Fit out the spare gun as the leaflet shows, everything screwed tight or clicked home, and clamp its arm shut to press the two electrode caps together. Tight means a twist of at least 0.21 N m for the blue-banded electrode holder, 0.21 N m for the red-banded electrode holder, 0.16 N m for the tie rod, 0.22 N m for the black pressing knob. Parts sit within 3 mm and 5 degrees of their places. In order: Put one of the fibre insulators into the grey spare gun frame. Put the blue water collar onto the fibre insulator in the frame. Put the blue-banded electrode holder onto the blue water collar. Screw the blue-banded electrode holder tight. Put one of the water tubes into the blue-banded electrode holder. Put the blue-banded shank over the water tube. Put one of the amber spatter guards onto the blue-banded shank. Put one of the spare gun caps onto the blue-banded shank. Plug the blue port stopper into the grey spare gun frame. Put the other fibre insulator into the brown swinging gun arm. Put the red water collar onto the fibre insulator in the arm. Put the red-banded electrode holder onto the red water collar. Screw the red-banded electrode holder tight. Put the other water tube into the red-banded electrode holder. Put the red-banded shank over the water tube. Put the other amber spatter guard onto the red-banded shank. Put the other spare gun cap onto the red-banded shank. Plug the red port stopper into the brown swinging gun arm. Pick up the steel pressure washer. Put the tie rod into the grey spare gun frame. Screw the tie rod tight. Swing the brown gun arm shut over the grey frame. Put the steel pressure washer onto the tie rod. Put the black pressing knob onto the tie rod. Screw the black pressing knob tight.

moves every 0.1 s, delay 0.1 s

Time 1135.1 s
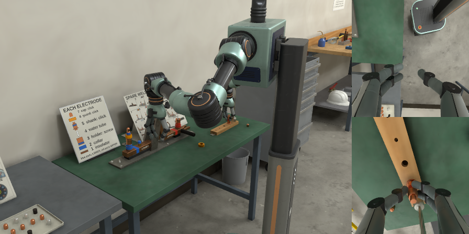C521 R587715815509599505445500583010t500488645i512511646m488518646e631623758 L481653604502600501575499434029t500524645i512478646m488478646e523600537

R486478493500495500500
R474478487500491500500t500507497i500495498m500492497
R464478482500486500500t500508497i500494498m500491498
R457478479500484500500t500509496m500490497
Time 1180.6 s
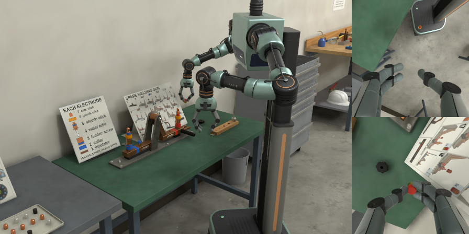C521 R516690838495600498400495500008t500487645i512512647m488512647e592607847 L532653624501600502598499481029t500524645i512478646m488478646e602600588

R476481454492476499500
R476483452493474498500
R478487452495473498500
R479493450498471499500
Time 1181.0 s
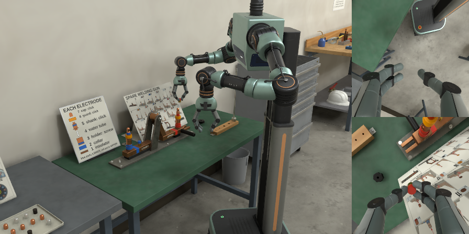C521 R505683818500599486407495464008t500487645i512512647m488512647e583623833 L532653624501600502598499481029t500524645i512478646m488478646e602600588

R481499448500468499500
R483505447501466500500
R486511446503464501500
R489516449504464503500
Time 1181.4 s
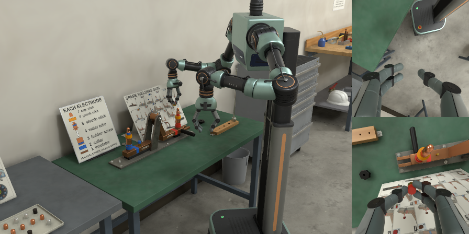C521 R497684796507599487433495426008t500487645i512512647m488512647e571638806 L532653624501600502598499481029t500524645i512478646m488478646e603600588

R490520449505463505500
R491522451505463506500
R492523451504463507500
R494524463502470506500
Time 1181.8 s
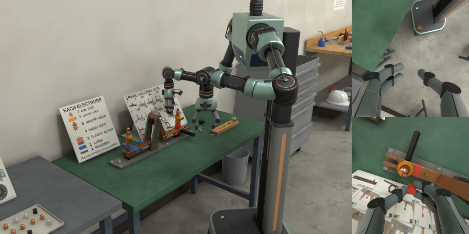C521 R492693775505600498481498402008t500487645i512512647m488512647e569642779 L532653624501600502598499481029t500524645i512478646m488478646e603600588

R497525477501481504500
R499518491501492502500
R500507499500497501500
R501501501
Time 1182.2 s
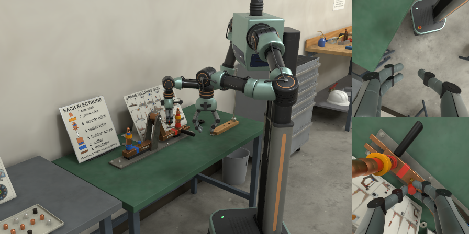C521 R490702765501600500506500400008t500487645i512512647m488512647e569642772 L532653624501600502598499481029t500524645i512478646m488478646e603600588

hold
hold
hold
hold
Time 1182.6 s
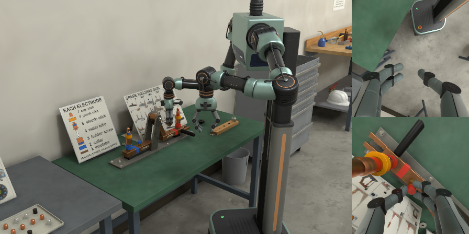C521 R490702765500600500506500400008t500487645i512512647m488512647e570642772 L532653624501600502598499481029t500524645i512478646m488478646e603600588

hold
R501499502
R501499503
hold
R501500502
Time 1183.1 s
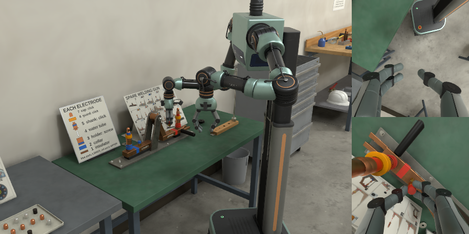C521 R490702766500600500506500400008t500487645i512512647m488512647e570642773 L532653624501600502598499481029t500524645i512478646m488478646e603600588

hold
hold
R502507500499501501500
R503513499499501503500
R503514500
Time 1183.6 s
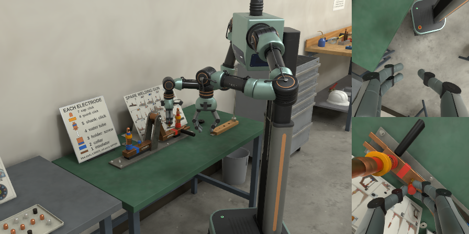C521 R491704766499600499505499400008t500487645i512512647m488512647e571642773 L532653624501600502598499481029t500524645i512478646m488478646e603600588

R502509500
R501507501499500501500
R501506501
R501504501
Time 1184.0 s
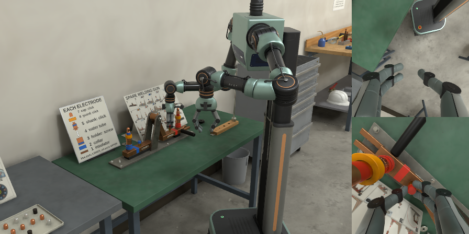C521 R491708766497600498505499400008t500487645i512512647m488512647e572643773 L532653624501600502598499481029t500524645i512478646m488478646e603600588

hold
hold
hold
R501495500
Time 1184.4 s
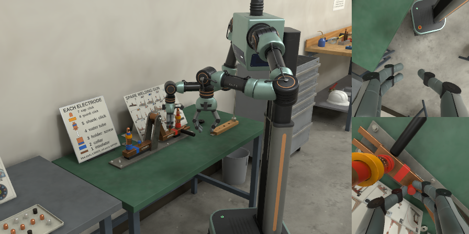C521 R491708766497600498505498400008t500487645i512512646m488512647e572643773 L532653624501600502598499481029t500524645i512478646m488478646e603600588

R502488500
R501483501
R501484501
R501489501
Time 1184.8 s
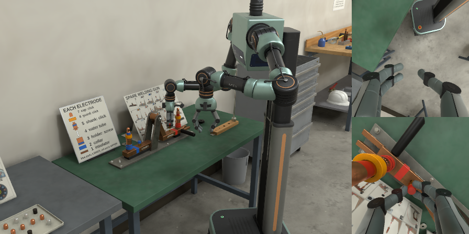C521 R491703766497600498505498400008t500487645i512512646m488512647e572643773 L532653624501600502598499481029t500524645i512478646m488478646e603600588

hold
R501499501
hold
R501501501
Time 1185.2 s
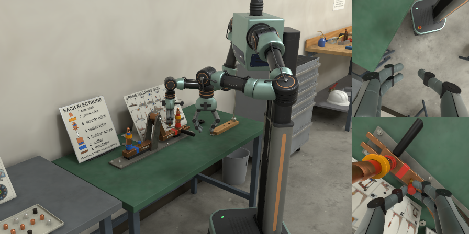C521 R491702765497600498505498400008t500487645i512512646m488512647e572643773 L532653624501600502598499481029t500524645i512478646m488478646e603600588

R501507501
R501513500501499500500
R501513500
R501509500
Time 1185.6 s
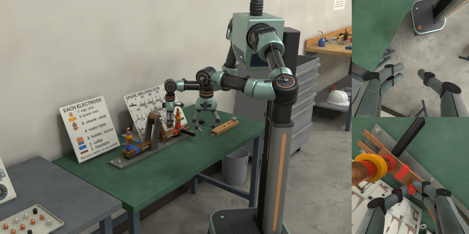C521 R491706765497600499506499400008t500487645i512512646m488512647e572643772 L532653624501600502598499481029t500524645i512478646m488478646e603600588

R501507501500500501500
R501505501
R501503501
hold
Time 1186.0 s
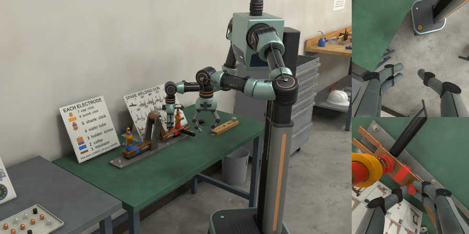C521 R491709765497600499506499400008t500487645i512512646m488512647e572643772 L532653624501600502598499481029t500524645i512478646m488478646e603600588

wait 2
Rt500514494i500490496m500489495
R501500501t500520490i500485494m500484493
R501504501t500521489i500484493
R501508501t500520490m500484493
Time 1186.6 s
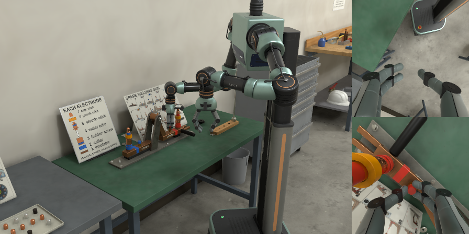C521 R491709765497600499506499400006t500488645i512512646m488511646e572643773 L532653624501600502598499481029t500524645i512478646m488478646e603600588

R501508501
R501508501
R501511501
R501513501
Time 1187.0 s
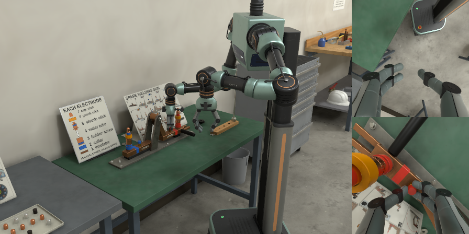C521 R491711765496600499506499400006t500489645i512512646m488511646e571642773 L533653624501600502598499481029t500524645i512478646m488478646e603600588

hold
hold
R501506501
R501500501
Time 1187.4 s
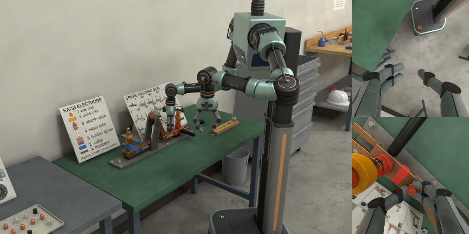C521 R491711765496600499506499400005t500489644i512512645m488510646e571642773 L533653624501600502598500481029t500524645i512478646m488478646e603600588

R501497501
R501495501
hold
hold
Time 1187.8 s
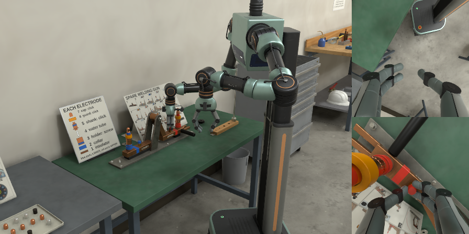C521 R491711765497600499506499400006t500489645i512512646m488511646e572643773 L532653624501600502598499481029t500524645i512478646m488478646e602600588

hold
hold
Li500499500m500499500
Lt500507503i500492502m500492502
Lt500524506i500476505m500476505
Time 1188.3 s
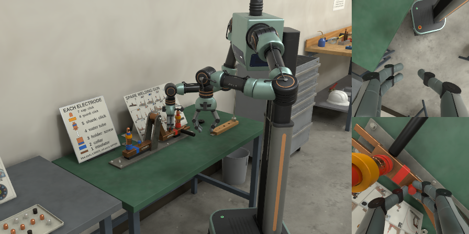C521 R491711765497600499506499400006t500489645i512512646m488511646e572643773 L532653624501600502598499481032t500525646i512476647m488476647e603599587

Lt500539503i500462503m500462503
Lt500543498i500460499m500460499
Lt500531495i500469496m500469496
Li500482496m500482496
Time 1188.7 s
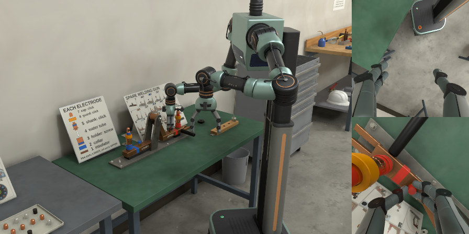C521 R491711765497600499506499400006t500489645i512512646m488511647e572643773 L532653624501600502598499481118t500569648i512434649m488435649e603599587

hold
hold
Rt500515493i500487495m500487495 Lt500497499i500503499m500503499
Rt500505498i500495498m500496498 Lt500488500i500511500m500511500
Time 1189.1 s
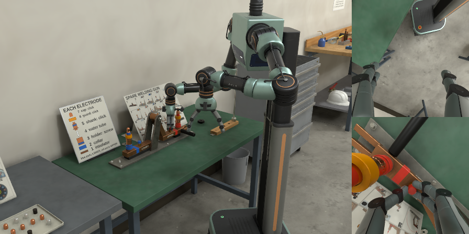C521 R491711765497600499506499400006t500489645i512512646m488511647e572643773 L532653624501600502598499481126t500574646i512427647m488427647e603599588

Rt500499500i500501500m500501500 Lm500511500
Rt500498500i500502500m500502500 Lt500489500i500510500m500511500
Rt500497500i500503500m500503500 Lt500493499i500510499m500510499
R501498501t500496499i500503499m500504499 Lt500494499i500510499m500510499
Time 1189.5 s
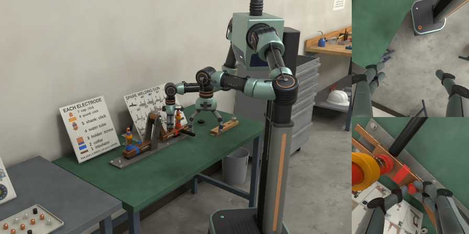C521 R491710765496600499506500400012t500486645i512515647m488514647e572643773 L532653624501600502598499481102t500560646i512441647m488442647e603599588

Rt500490500i500510499m500511499 Lt500495500i500510500m500511500
Ri500509500m500509500 Lt500494500i500512499m500512498
Ri500506500 Lt500493500i500512495m500513494
Lt500492500i500512492m500513490
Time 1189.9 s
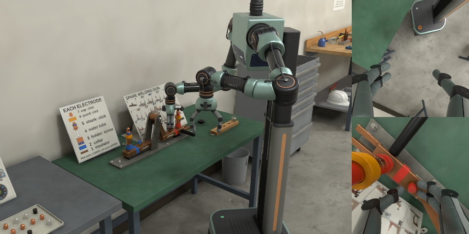C521 R491710765497600499506499400029t500477645i512523646m488523647e572643773 L532653624501600502598499481081t500553646i512455646m488456645e603600588

Lt500492500i500513485m500512486
Rt500499500 Lt500491496i500505493m500504493
Lt500491493i500504493m500503493
Lt500491489i500501496m500501497
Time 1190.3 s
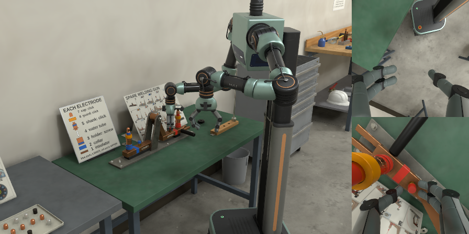C521 R491710765497600499506499400031t500476645i512523646m488523647e572643773 L532653624501600502598499481059t500543643i512466634m488466633e603600588

Lt500492490
Lt500496494i500501498
Lt500497496
Lt500498497
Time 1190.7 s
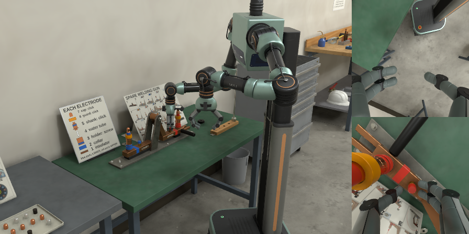C521 R491710765497600499506499400031t500475645i512523646m488523647e572643773 L532653624501600502598499481050t500535633i512468631m488468631e603600588

Lt500498501i500503499m500503499
Lt500501501i500501500m500499500
Lt500499500m500501500
Lt500500497i500499500m500499500
Lt500499497i500499500m500499500
hold
R501497501
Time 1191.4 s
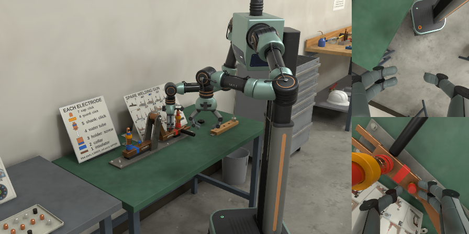C521 R491710765497600499506499400031t500475645i512523646m488523647e572643773 L532653624501600502598499481048t500533630i512468630m488468630e603600588

R501485501
R502474499500501500500
R505473493497508501500
R510479487494516502500
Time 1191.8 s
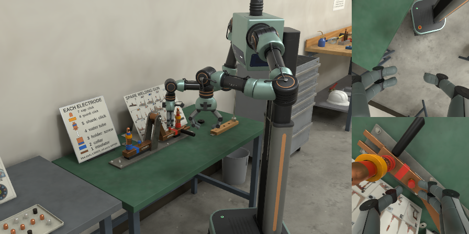C521 R492702764496600498502498400031t500475645i512523646m488523647e574643772 L532653624501600502598499481048t500533630i512468630m488468630e603600588

R519495483493524503500
R529509484494528502500
R540511496497517496500
R546505511499500492500
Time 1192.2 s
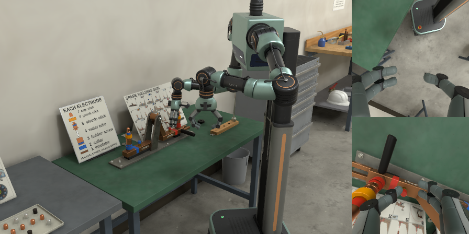C521 R503703758494600492470491405031t500475645i512524646m488523647e586644768 L532653624501600502598499481048t500533630i512468630m488468630e603600588

R539496528503485493500
R529490539505476497500
R519489537505476500500
R514492530505481501500
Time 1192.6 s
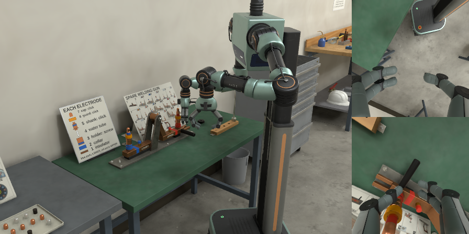C521 R516700772500600497497497400031t500475645i512524646m488523647e596645779 L532653624501600502598499481048t500533630i512468630m488468630e603600588

R507496516503490500500
hold
hold
hold
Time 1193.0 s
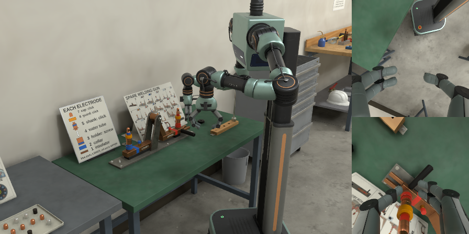C521 R518699776501600500506500400031t500475645i512524646m488523647e597645782 L532653624501600502598499481048t500533630i512468630m488468630e603600588

hold
hold
L502498502
hold
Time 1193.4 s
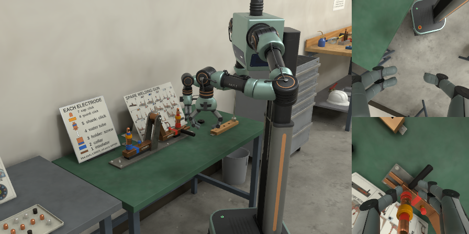C521 R518699776501600500506500400031t500475645i512524646m488523647e597645782 L532653624501600502598499481048t500533630i512468630m488468630e602600588

hold
L501499501
hold
R501499501
B501501498
B502503492
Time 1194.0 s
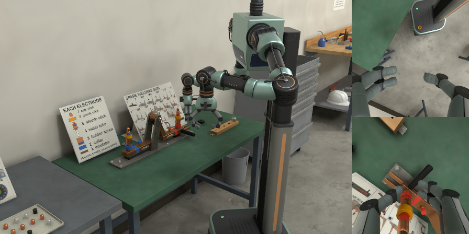C521 R518699776501600500506500400031t500475645i512524646m488523647e597645782 L532653624501600502598499481048t500533630i512468630m488468630e602600588

B504505482
B507508472
B510511463
B513513455
